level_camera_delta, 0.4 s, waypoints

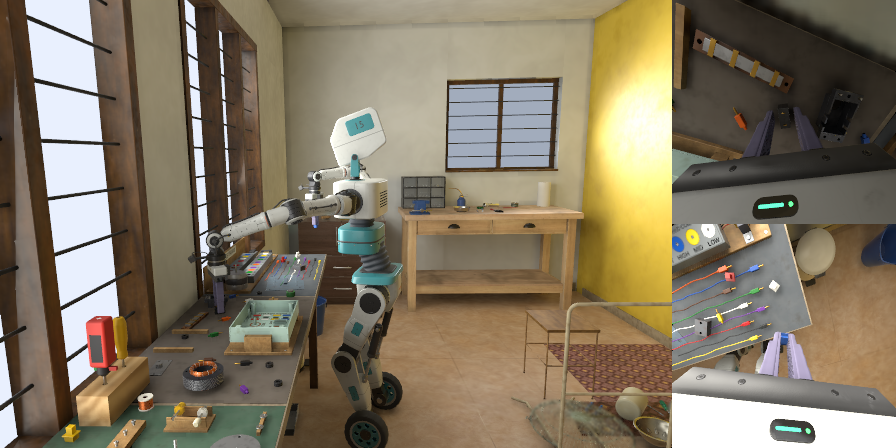R -122 374 2471, 0 100 0, 50 0 87, 13. L -442 553 1583, 0 100 0, -45 0 89, 36. Base. Camera 576, 0 15 99, 100 2 0

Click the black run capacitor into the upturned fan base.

R500500500500500500487 L500497500500500500464 B500500500
